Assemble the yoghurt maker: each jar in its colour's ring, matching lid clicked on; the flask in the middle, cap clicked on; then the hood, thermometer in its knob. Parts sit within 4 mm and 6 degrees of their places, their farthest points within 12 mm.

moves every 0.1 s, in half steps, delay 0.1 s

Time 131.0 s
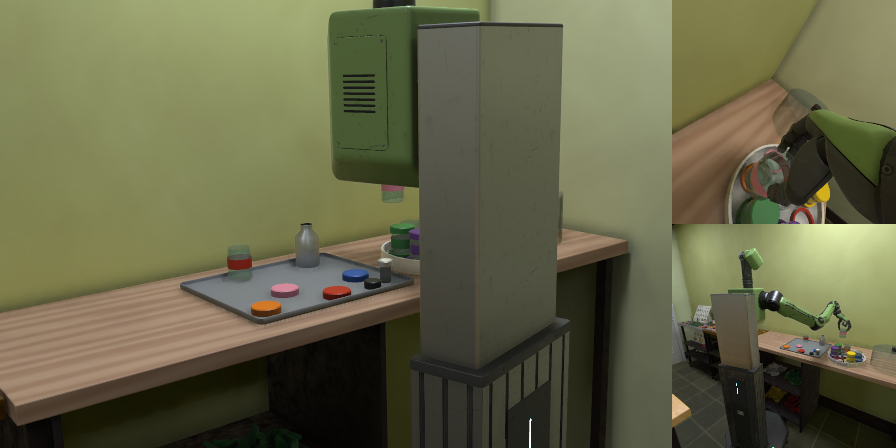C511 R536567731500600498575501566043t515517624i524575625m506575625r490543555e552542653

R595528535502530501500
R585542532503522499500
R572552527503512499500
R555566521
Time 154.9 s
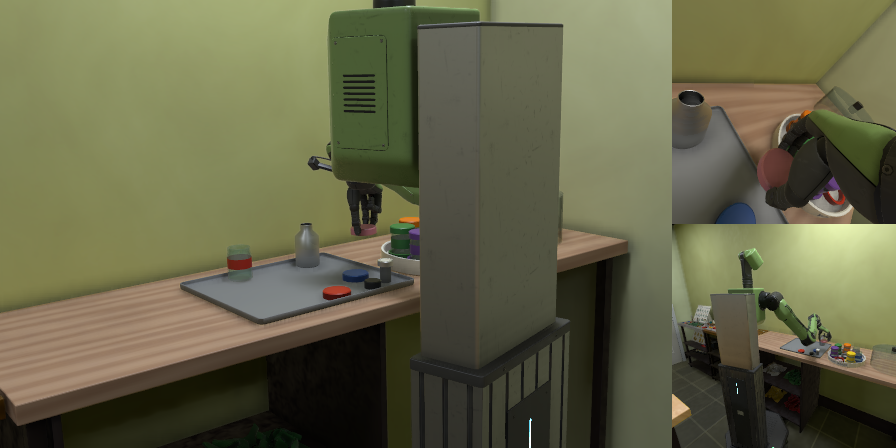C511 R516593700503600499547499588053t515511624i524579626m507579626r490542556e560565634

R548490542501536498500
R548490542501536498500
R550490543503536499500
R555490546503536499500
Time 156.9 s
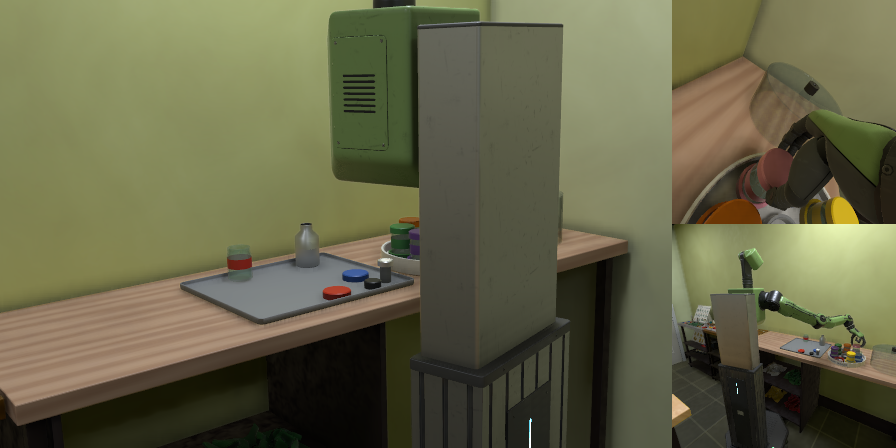C511 R562593742500600500585500553053t515511624i524579626m507579626r490542556e555539655

R498518499
R500516500500498500500
R500508500500498500500
hold
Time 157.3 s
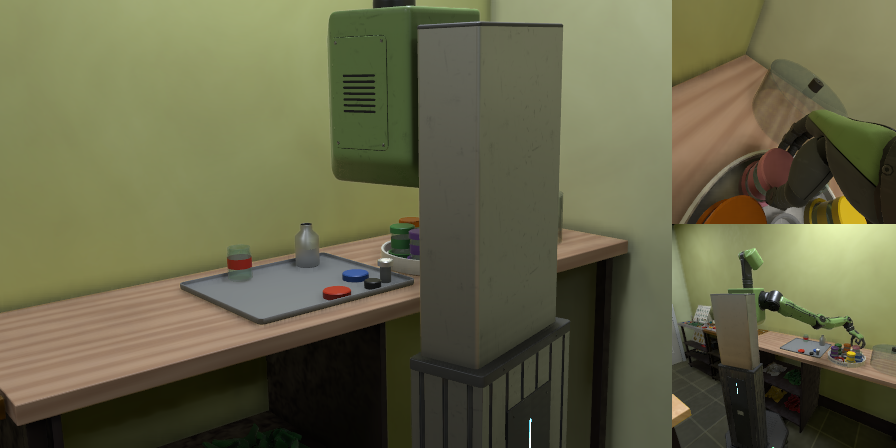C511 R562596742500600500584500554053t515511624i524579626m507579626r490542556e555539655

hold
R498502499t501512499i500494500m500494499
R500504500500498500500t499500500i500499500m500499500
Rt500498500i500501500m500501500
R498498499500500500500t500498500i500503500m500503500
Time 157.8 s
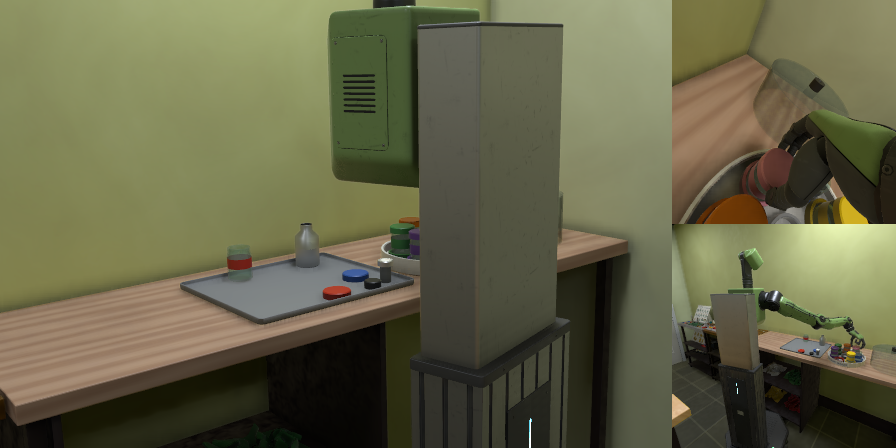C511 R562597742500600500584500555054t515510624i524580626m507579626r490542556e555539655

R496482498500504500500t500497500i500504500m500504500
R497468496500506500500t500496500i500506500m500507500r500499502
R499474497t500498500m500505500r500499505
R499490497500502500500r500498506
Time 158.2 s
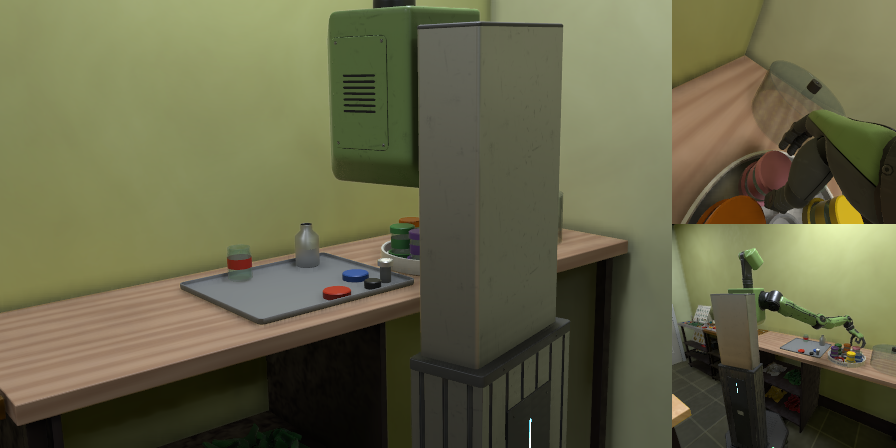C511 R562593742500600500585500553062t515507625i524584626m507584626r490542556e555539655

Rt500501500r500499506
Rr500499505
R500500500
R500500500r500500502
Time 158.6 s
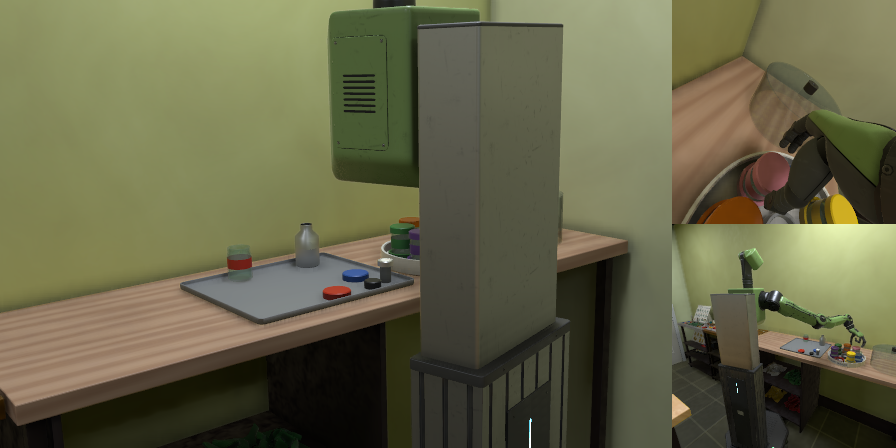C511 R562592742500600500585500552065t515507624i524587626m507587626r490540564e555539655

Rt500508500i500493500m500491500
Rt500511500i500490500m500488500
Rt500511500i500490500m500488500
Rt500510500i500488500m500487500
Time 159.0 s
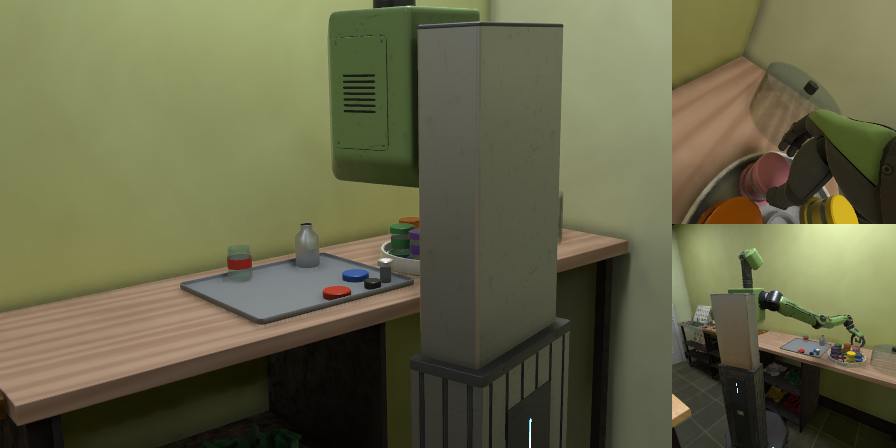C511 R562592742500600500585500552046t515516625i524578626m507576626r490540566e555539655

Rt500510500i500487500m500488500
Rt500510500i500493500m500494500
Rt500500499i500497499m500498499
Rt501505499i499495499m500495499
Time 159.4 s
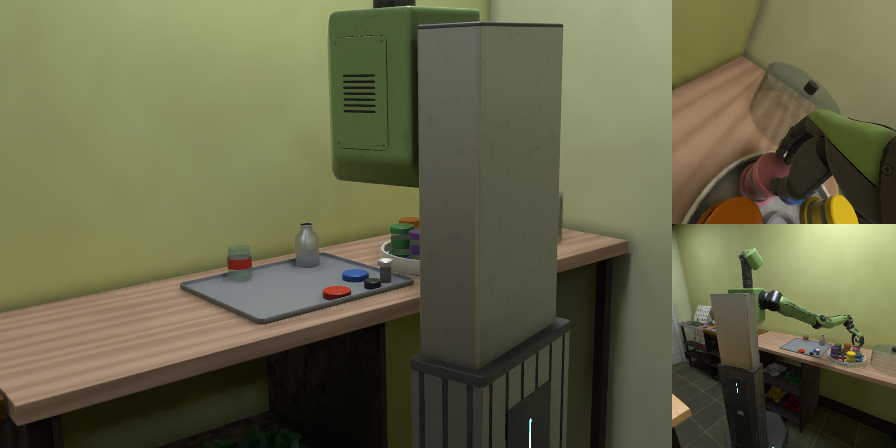C511 R562592742500600500585500552026t515526625i524567626m507566626r490540566e555539655

Rt500503500i500497500m500498500
Rt501506499i499497499m500498499
Rt501513497i499494499m499495498r500500498
Rt500501500i500501500m500501500r500500501
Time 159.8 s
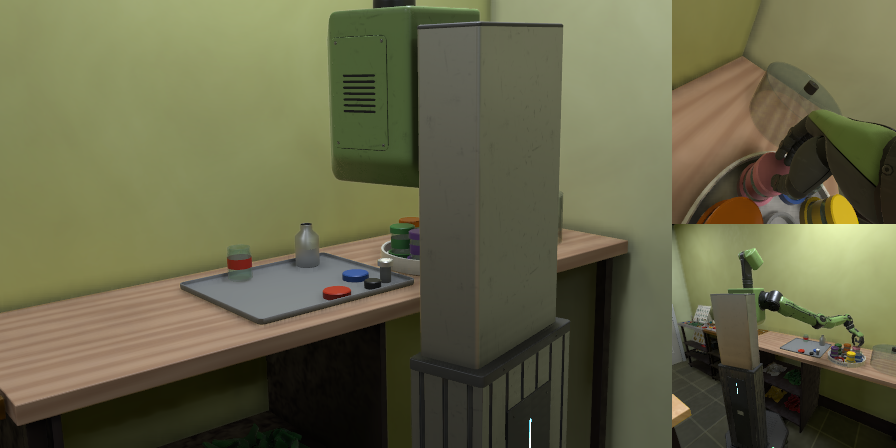C511 R562592742500600500585500552018t515530624i523563625m507563625r490540566e555539655

R500504500t499497501i501502501m500502501r500500501
R500514500500498500500t499494502
R500522500500496500500
R500526500500494500500
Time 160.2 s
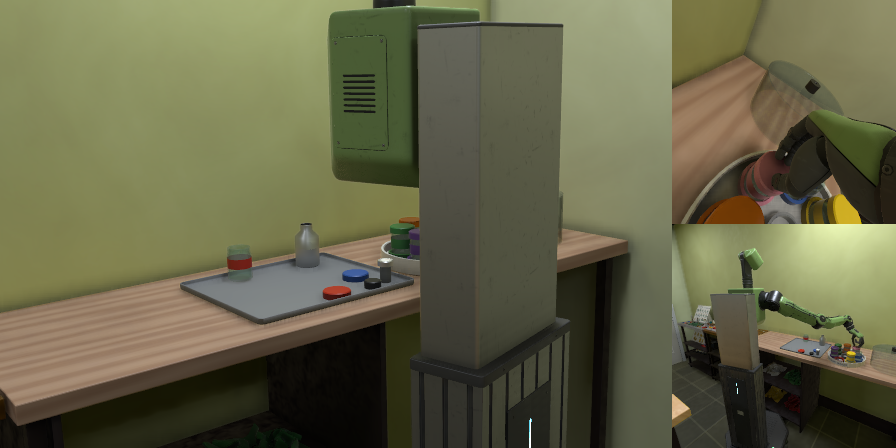C511 R562594742500600500584500554019t515530624i524564625m506564625r490540566e555539655

R499532497500494500500
R500544500498494499500
R500546500i500501500
R498546499496496498500m500502501
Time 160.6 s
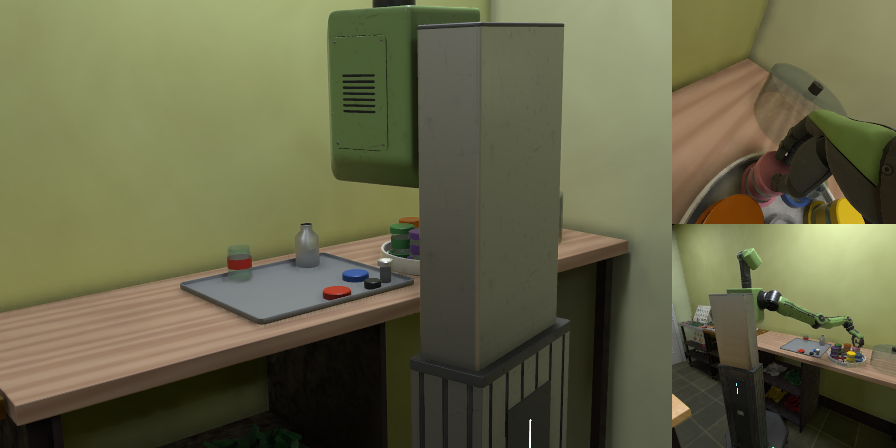C511 R562594742499600502582500557019t515529624i524563625m506563625r490540566e555539655

hold
R501546498
hold
R501532498496504498500t501489501i500512501m500513502
R501504498496510498500t502477500i500520500m500523501
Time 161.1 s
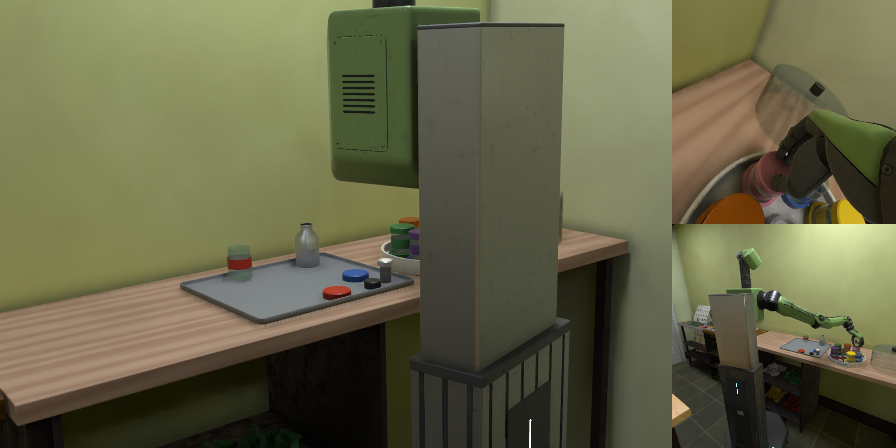C511 R562595742499600502582500557019t514530624i523564625m506564624r490540566e554539655

R496486495496512498500t502472500i500524500m500527500
R485476490498508499500t502476499i500520499m500523499
R461472475498504499500t500496500i500504500m500505500
R430480457497500501500t499505500i500496500m500495500
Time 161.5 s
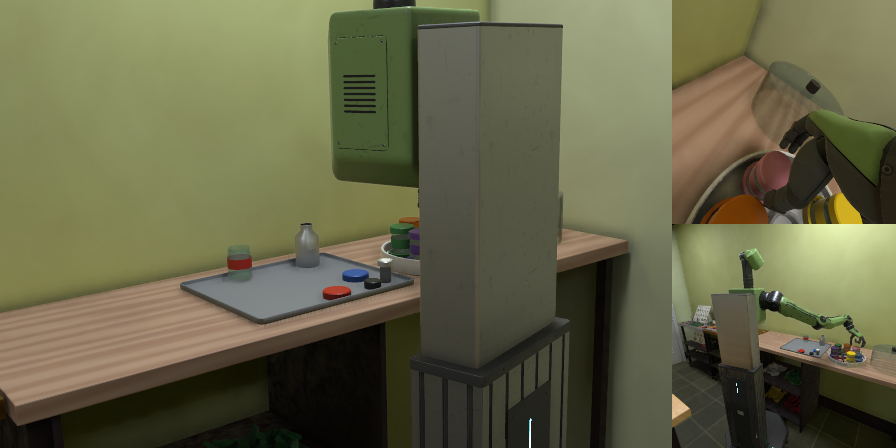C511 R560593742500600500585500552069t516505624i523587625m506590625r490540566e555540655

R409490451496492500500t499508501m500491501
R401498451496482500500i500496500
R403500452497474501500
R407498450497466501500
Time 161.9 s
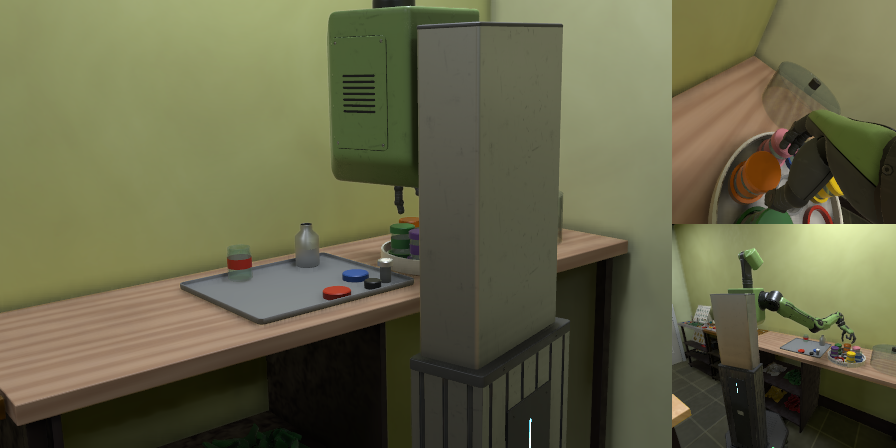C511 R543590732500600498582501557059t515510625i523584625m506584625r490540566e554547651

R412498452498462499500
R418500458499462502500
R424502464499462502500
R428502465499460502500
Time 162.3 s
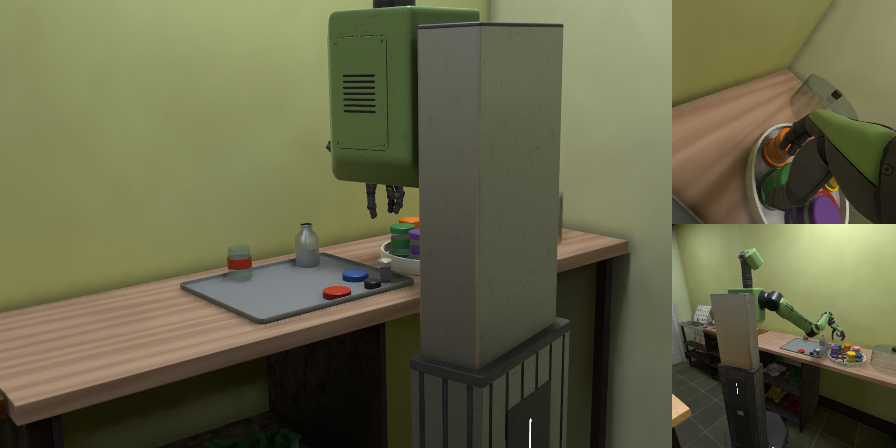C511 R524589721501600497565501576057t515511625i523583625m506583626r490540566e552555645

R429500466499462502500
R430500465499462502500
R429500464500462500500
R429500464500462500500
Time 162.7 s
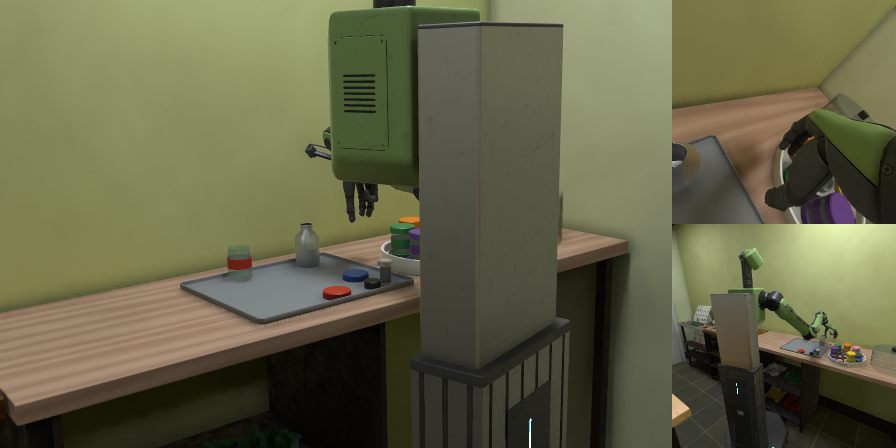C511 R510589714501600497540502592057t515511625i523583625m506583626r490540566e550560641

R429500464500462500500
R427502463499462502500
R425502462499462502500
R423500461499462502500
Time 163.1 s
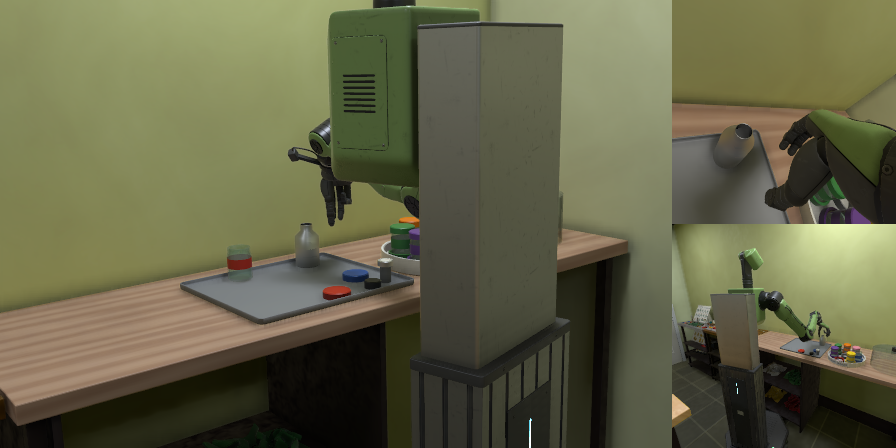C511 R495589706502600498512502599057t515511625i523583625m506583626r490540566e544565636

R422500460500462500500
R421500457500462500500
R417500455499462502500
R416500454501462503500
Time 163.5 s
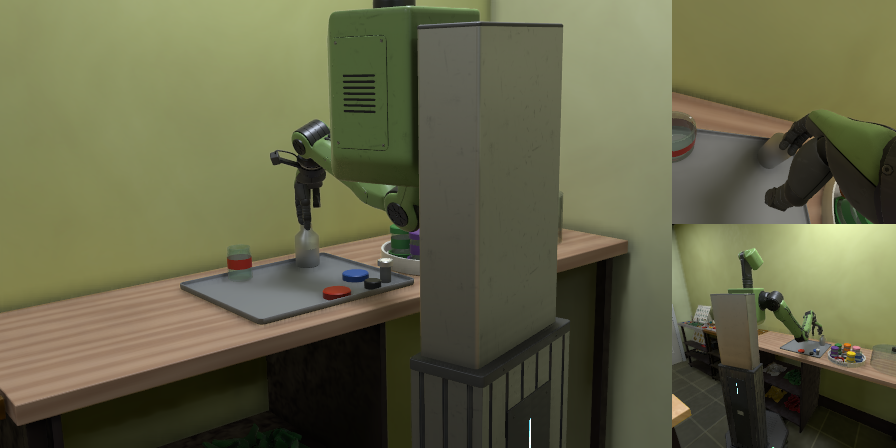C511 R476589696502600498480502598057t515511625i523583625m506583626r490540566e533569629

R414500453501462503500
R410500451500462500500
R408500452500462500500
R403500448499462502500
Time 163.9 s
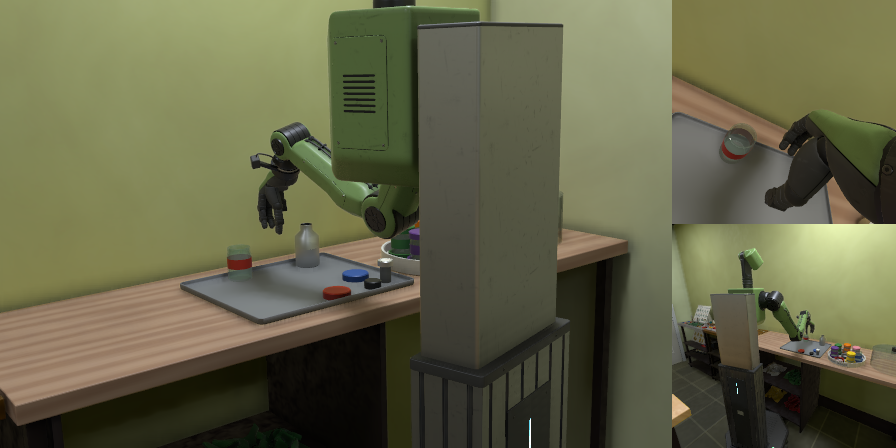C511 R458589686501600499452502588057t515511625i523583625m506583626r490540566e520570623

R401500447499462502500
R400500446500462500500
R400500446499464502500
R400500446499466502500
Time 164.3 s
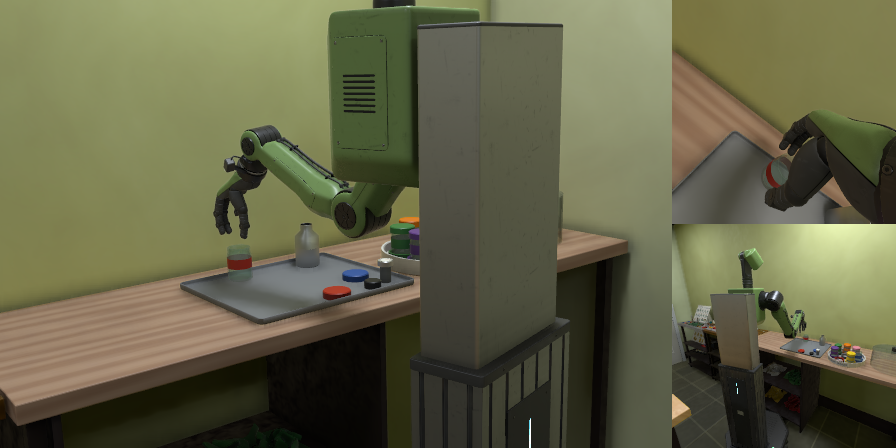C511 R439589677502600499432502573057t515511625i523583625m506583626r490540566e509568618

R400500446499466502500
R400500446502468501500
R401502444501470503500
R401504444501472503500
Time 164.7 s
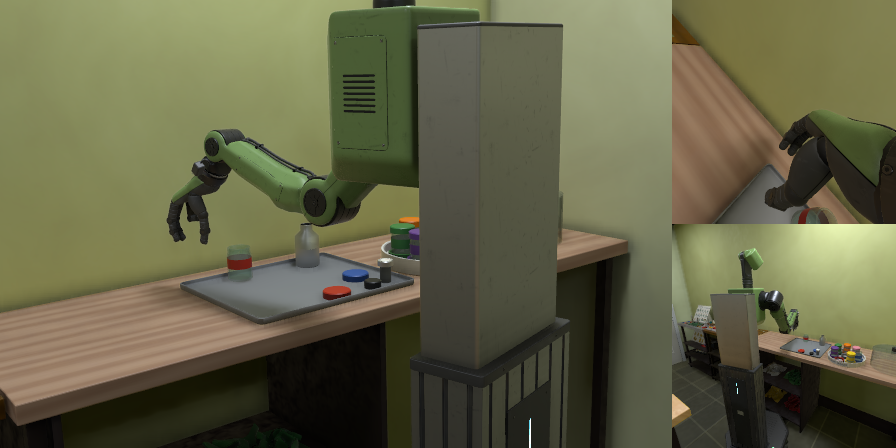C511 R418589665502600499416502554057t515511625i523583625m506583626r490540566e495561613

R411506450501476503500
R428508461501482503500
R453508474501490503500
hold
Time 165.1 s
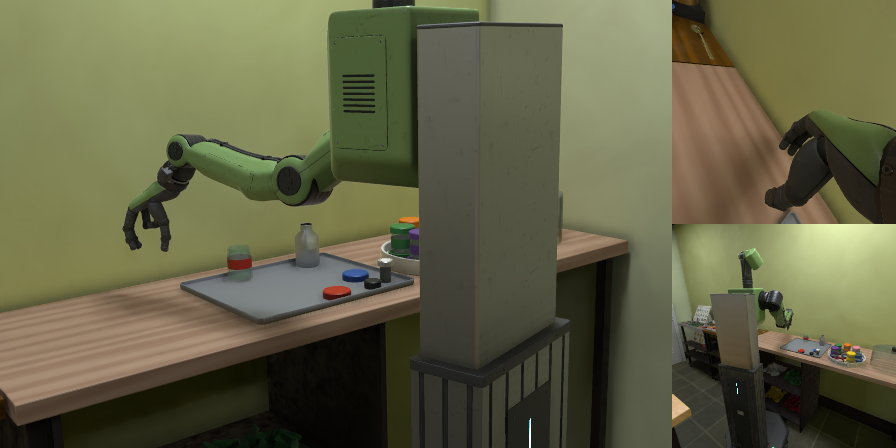C511 R399590655501600500407501538057t515511625i523583625m506583626r490540566e484551611

R497500496
R501500498500500500500
hold
hold
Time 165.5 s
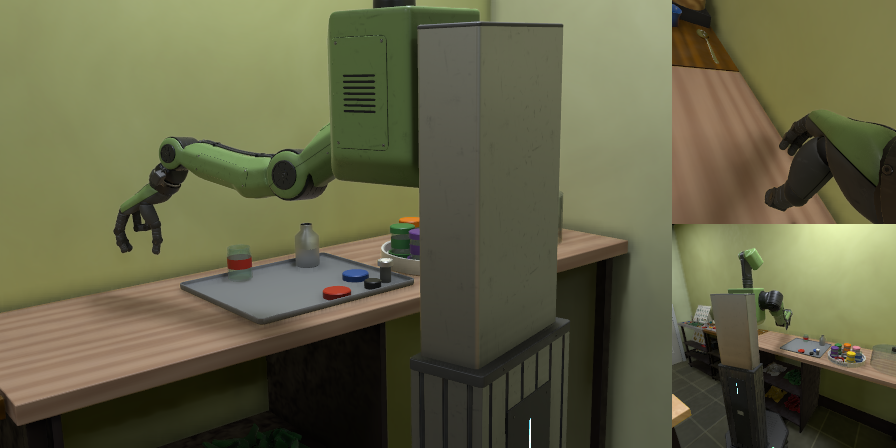C511 R396591653500600500407500536057t515511625i523583625m506583626r490540566e482549610

B500500496
B500500483
B500500465
R504498502 B500500449
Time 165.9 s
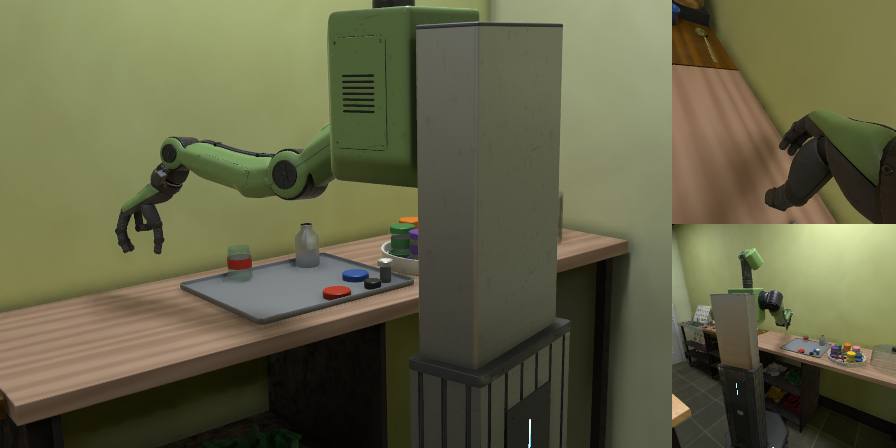C511 R398591656500600500407500538057t515511625i523583625m506583626r490540566e484549611

R505498504 B500500439
R504500502 B500500435
B500500436
B500500444
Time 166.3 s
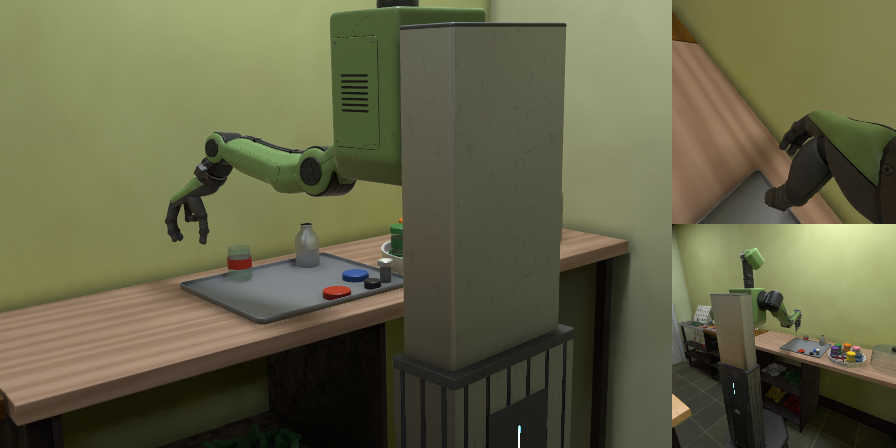C511 R422591677500600500415500553057t515511625i523583625m506583626r490540566e498549619

B499500456
R498500500 B499500472
B500500488
R496500499
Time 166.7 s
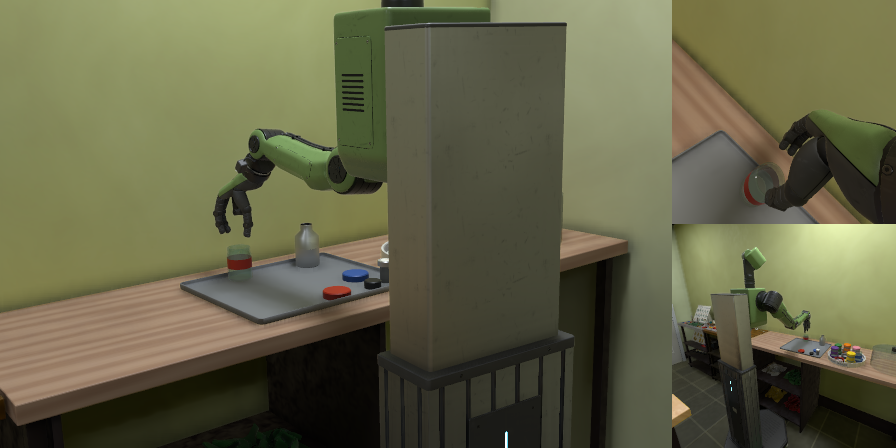C511 R442591691500600500423500564057t515511625i523583625m506583626r490540566e510549622

R496500499
hold
hold
hold
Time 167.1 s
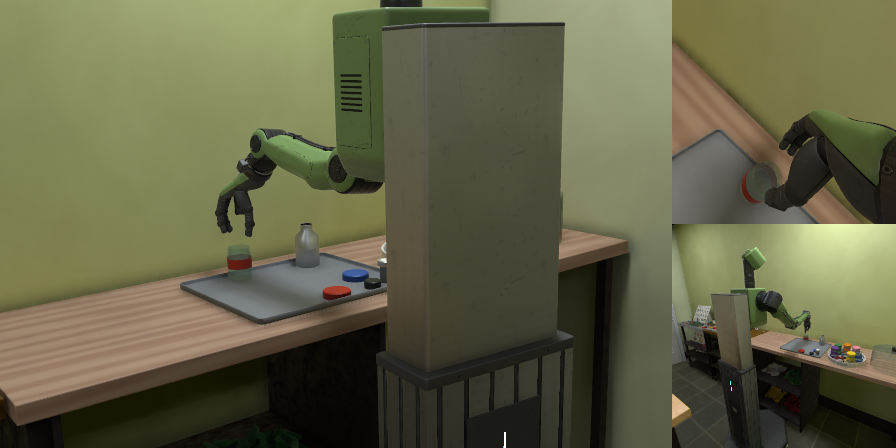C511 R442591691500600500424500564057t515511625i523583625m506583626r490540566e510549622

hold
R500504500
R500526500
R502550498500502500500
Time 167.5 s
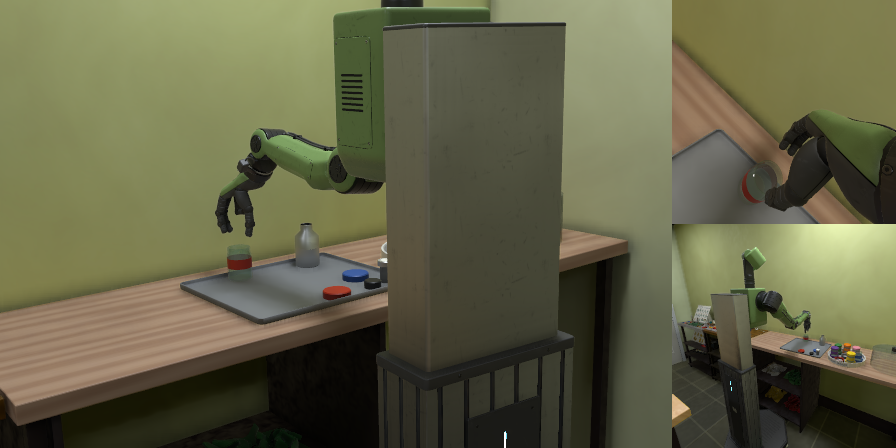C511 R442591691500600500424500564057t515511625i523583625m506583626r490540566e510549622

R502554498
R500542500500502500500
R500522500
hold
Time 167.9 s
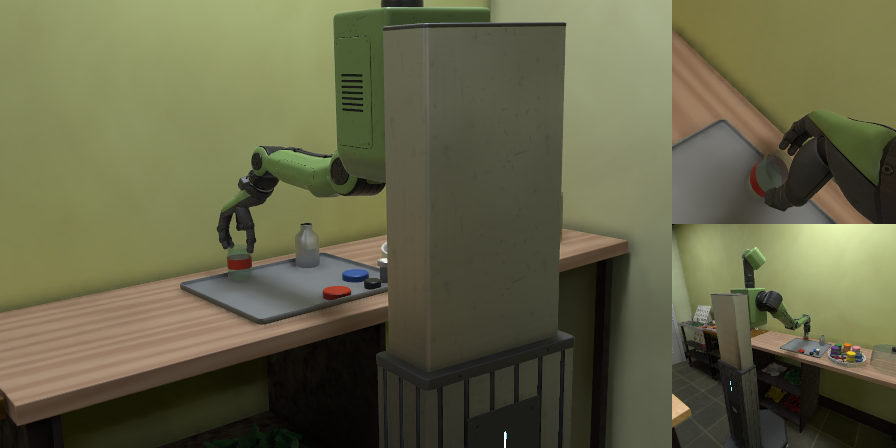C511 R442601691500600500424500565057t515511625i523583625m506583626r490540566e510550622

R500500500
hold
R500500500
Rt500502500i500495501m500496500
Rt500503500m500495500
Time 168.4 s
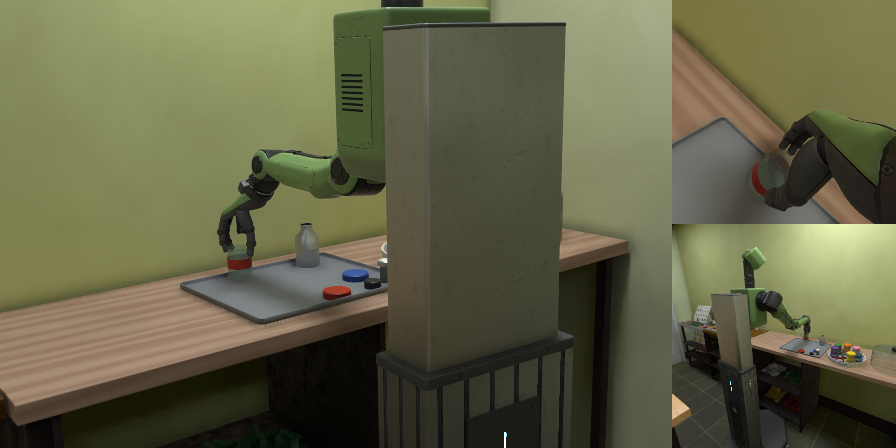C511 R442602691500600500424500565056t515511625i523582625m506582626r490540566e510550622

Ri500495500m500495500
Rt500504500i500495500m500494500
Rt500504500i500494500m500494500
Rt500499500i500499500m500494500
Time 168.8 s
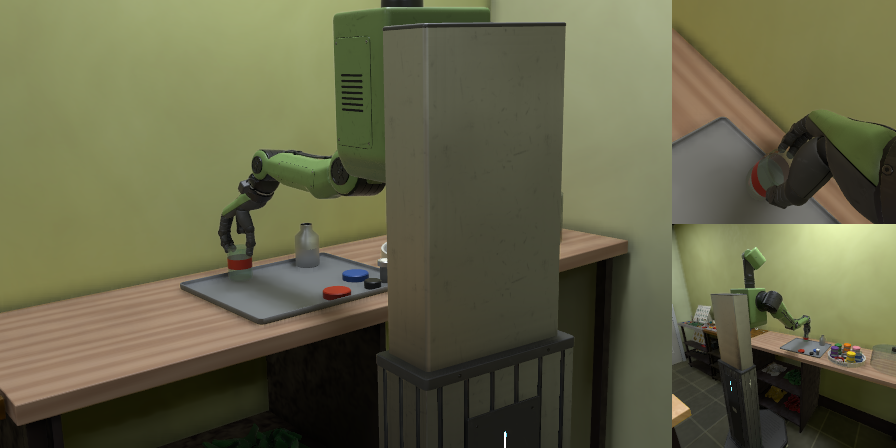C511 R442602691500600500424500565048t515514625i523577626m506576626r490540566e510550622

Rt500504499i500498499m500498499
Rt500514498i500494499m500496498r500500498
Rt501522496i499490498m500493497r500500497
Rt501523496i499489498m500491497
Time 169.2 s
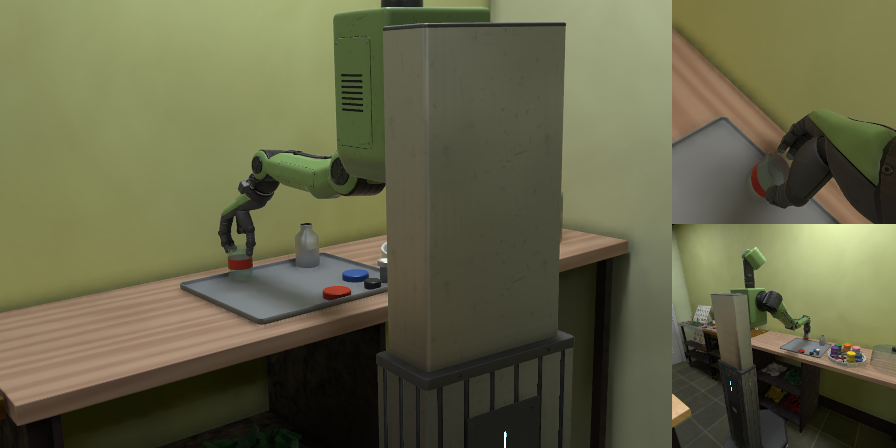C511 R442602691500600500424500565045t515515624i524575625m506575625r490540565e510550622

R500496500t502523496i499487498m500488497r500500497
R504480501r500500497
R512462500
R534452502500506500500r500500497
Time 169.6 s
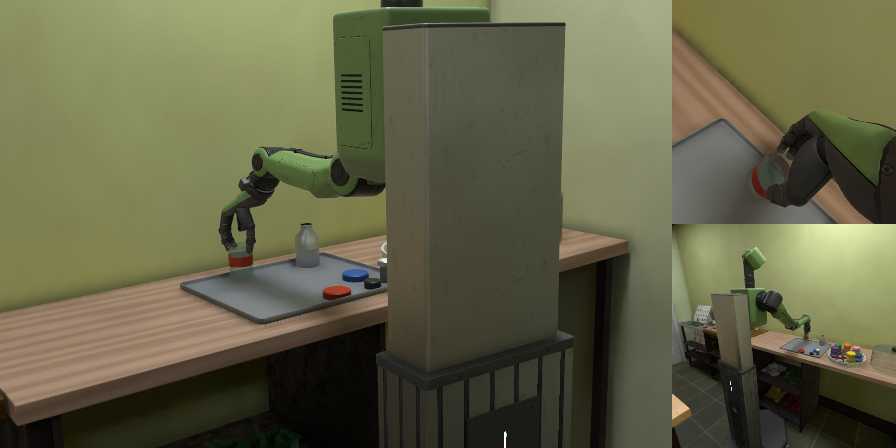C511 R443599691500600500424500565044t515515624i524574626m506574625r490540561e511551622

R556450503498510500500
R578454505498516500500r500501497
R594462506498520500500
R604470507498526500500
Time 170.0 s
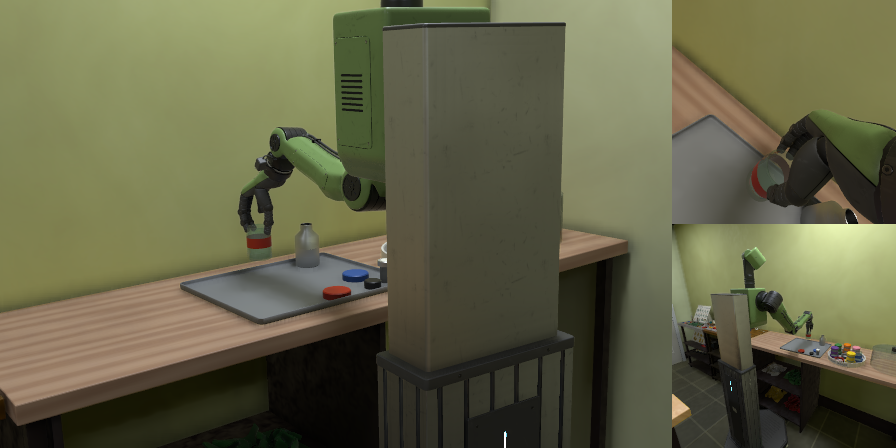C511 R459589692500600499432501574044t515515624i524574626m506574625r490541558e519560619

R606474508500528500500r500501498
R608480508500530500500
R608484508498532500500
R608484508498534500500t503523496r499501499
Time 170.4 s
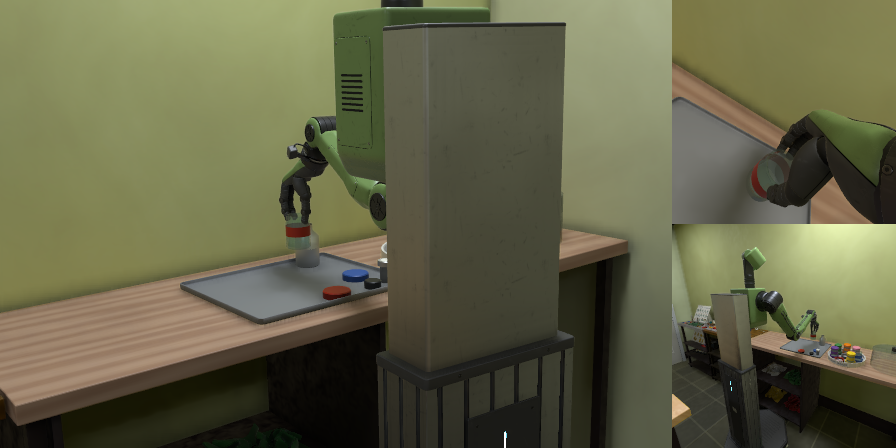C511 R482584693499600499450501587044t515515624i524574626m506574625r490542556e532567619

R608484510498536500500
R604486509500536500500
R602486507500536498500
R598486506498536498500
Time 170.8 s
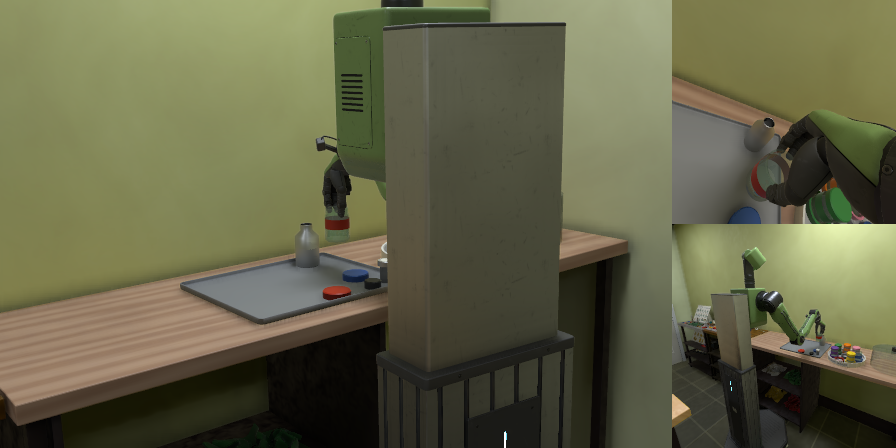C511 R501581695499600499472501596044t516515624i524574626m506574625r489543555e543570620

R592486507498538500500
R588488507500538500500
R586486506500536498500
R584488506500536498500
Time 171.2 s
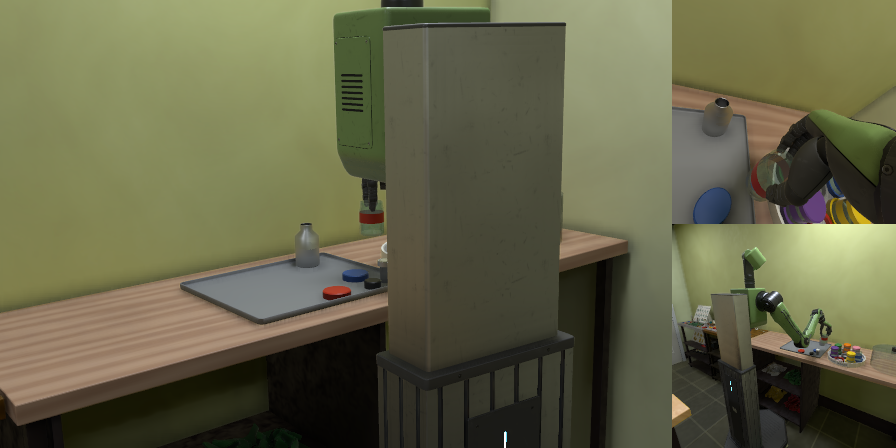C511 R521579696499600499500501600044t516515624i524574626m506574625r489543555e557571622

R580488505500536498500
R576488505500536498500
R574488504500536498500
R570490504500538500500
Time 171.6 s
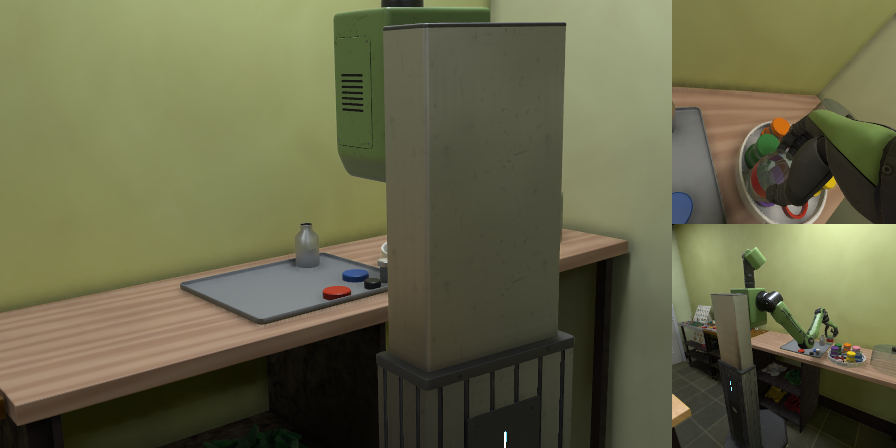C511 R538576697499600499527501596044t516515624i524574626m506574625r489543555e569568624

R568490503500538500500
R566490503500536498500
R566490505500536498500
R560490504500534498500
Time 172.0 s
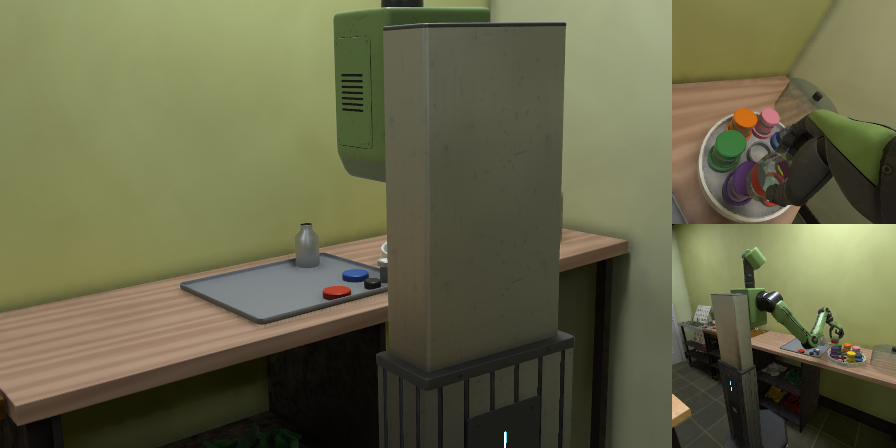C511 R554574698499600500555501583044t516515624i524574626m506574625r489543555e580563627

R552492503500530498500
R544504501500526498500
R536520500500520498500
R528552501500512498500
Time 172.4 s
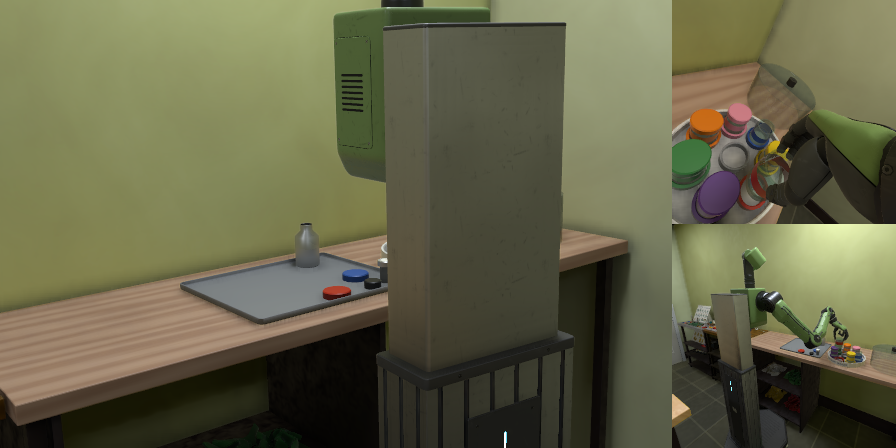C511 R564576699500600500571500571044t516515624i524574626m506574625r489543555e585561627

R522576502
R512578500500498500500
R504562499500494500500
R500534498
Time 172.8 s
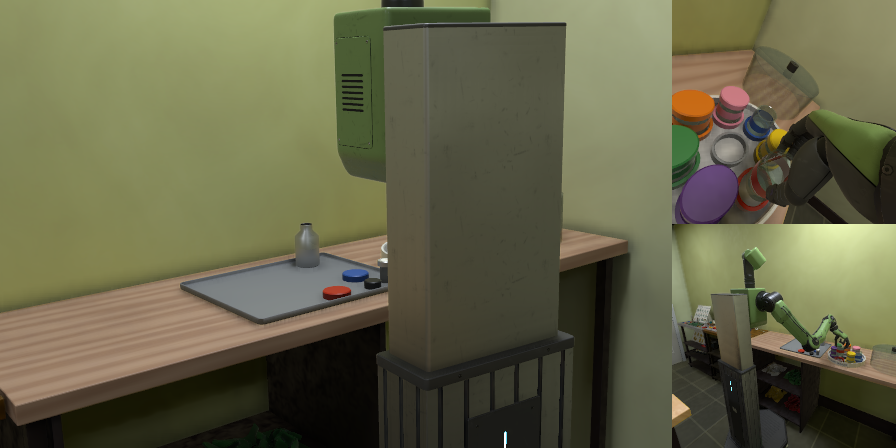C511 R567591699500600500571500571044t516515624i524574626m506574625r489543555e588565621

hold
hold
hold
hold
R498508500
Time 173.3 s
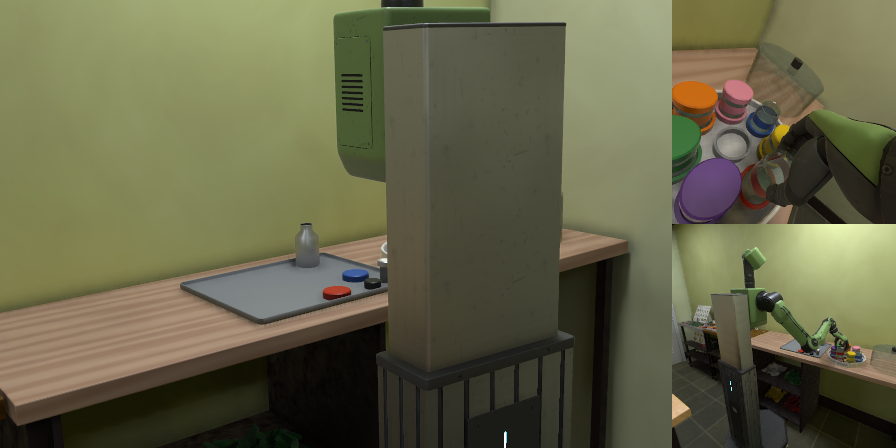C511 R567593699500600500570500571044t516515624i524574626m506574625r489543555e588565621

R498518500500498502500
R498522500
R500520500500496500500
R500520498502494500500
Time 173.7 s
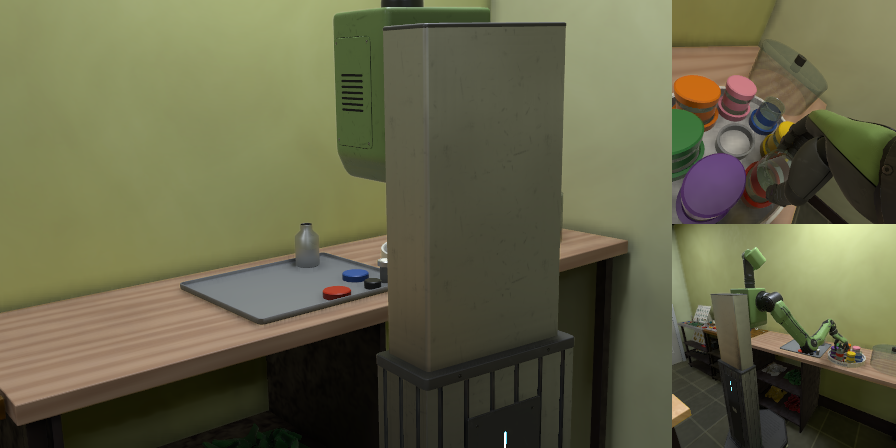C511 R567596699499600500569501572044t516515624i524574626m506574625r489543555e588566620

R500520498
R500514500500498500500
hold
R498500502
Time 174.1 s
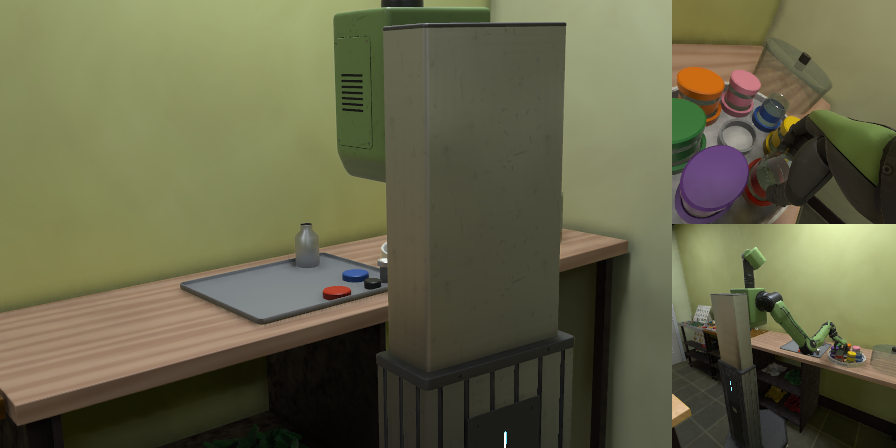C511 R567600699499600500567500574044t516515624i524574626m506573625r489543555e589567618

hold
hold
hold
Rt500512499i499494499m500495499
Rt500501500i500499500m500499500
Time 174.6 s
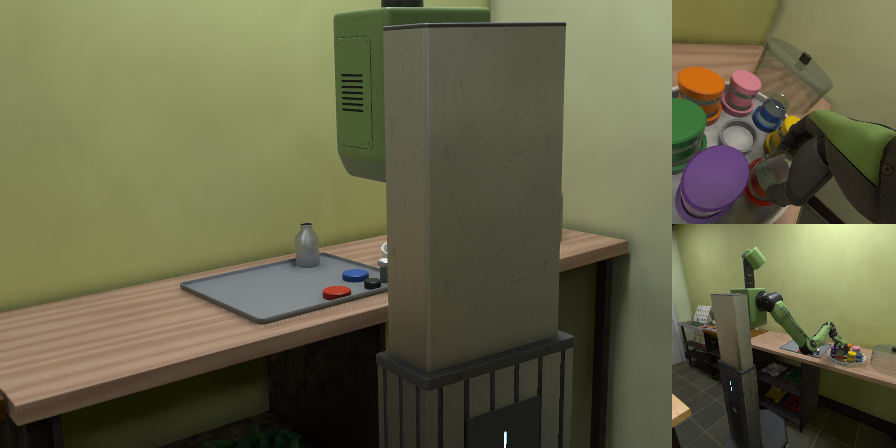C511 R567600699499600500567500574045t516514625i524574626m506574625r489543555e589567618

Rt500499500i500502500m500502500
R498494500t500498500i500503500m500503500
R498472500500504500500t500497500i500504500m500504500
R494450497500506500500t500496500i500506500m500507500r500499503
R486446489498502498500t499499500r501498506
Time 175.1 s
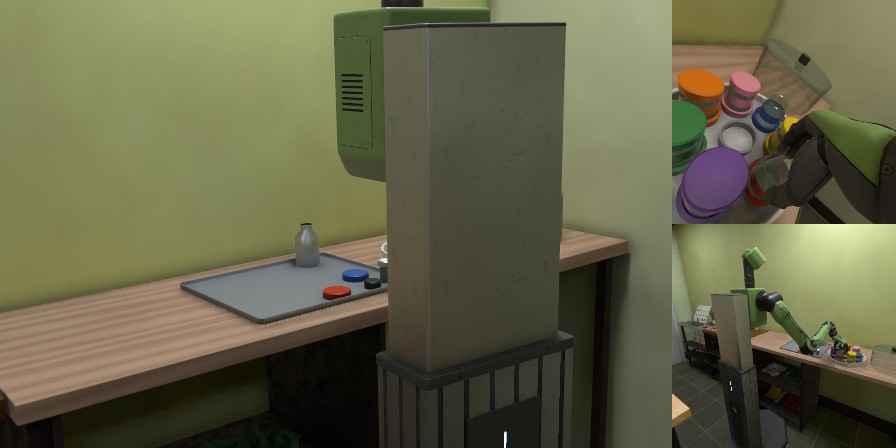C511 R567596699499600500569500573051t516511625i525578626m506577626r489543555e588566620

R475456482498494500500t499501500i499503500m500503500r501498508
R465478476498484500500t499502500
R460498473500476500500r500500504
R455510468500468500500r500500503
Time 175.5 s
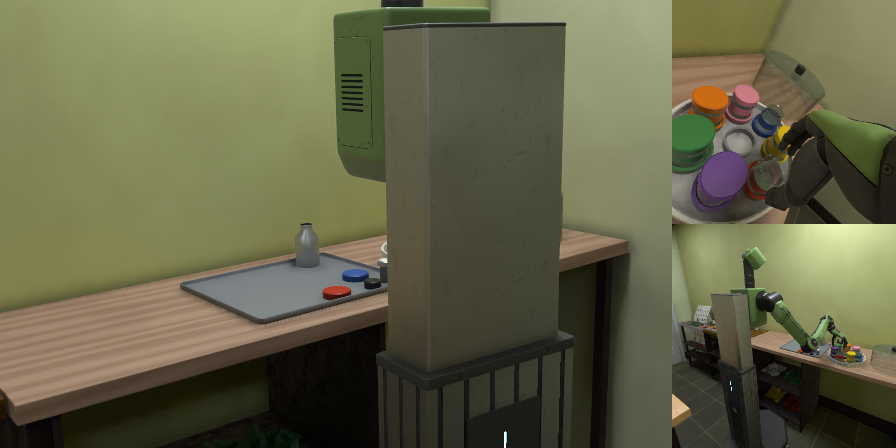C511 R562588696500600500565500576056t515511625i524582626m506582626r490540563e587566620

R449512465498464500500t500501500
R445514464498464500500
R445514464500464500500
R445514462500464500500
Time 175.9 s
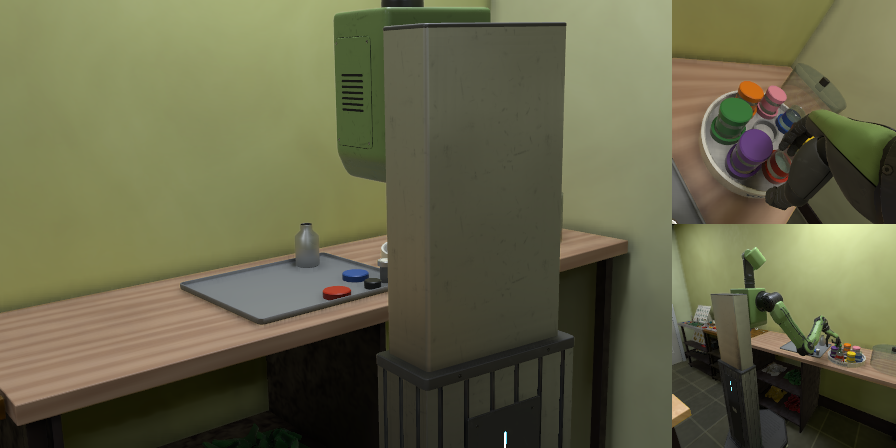C511 R552590689501600499544500590055t515512625i524582626m506582626r490540566e585571614

R445512462500464500500
R443512462500464500500
R441514462500464500500
R441516462498464500500
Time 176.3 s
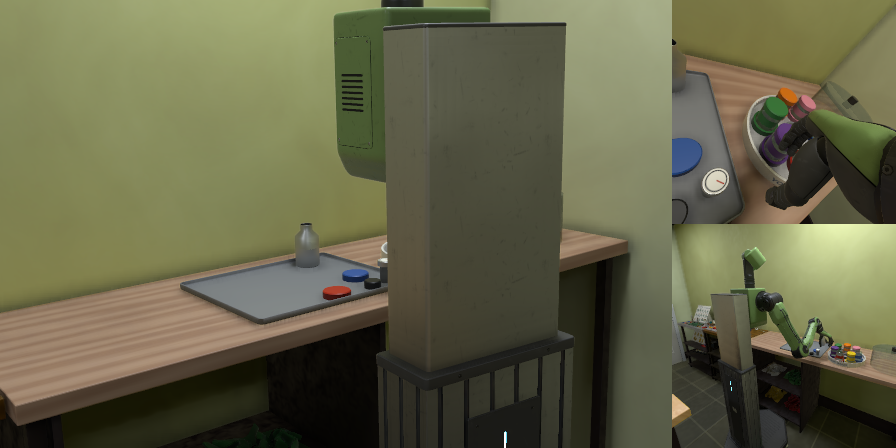C511 R540593681501600500518500598055t515512625i524582626m506582626r490540566e581576607

R442516460498466500500
R438514459500464502500
R438514457500464502500
R437516455500464500500
